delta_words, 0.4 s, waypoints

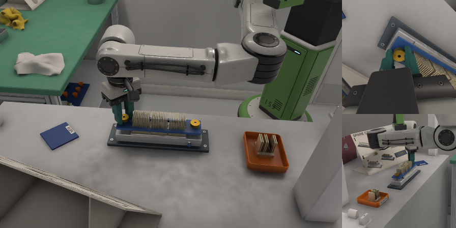R -113 526 601, 0 100 0, 78 0 63, 25. Base. Camera 608, 3 65 76, 100 -4 0

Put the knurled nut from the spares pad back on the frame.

R down 1 near 1 cw 50 close 25 B500500500
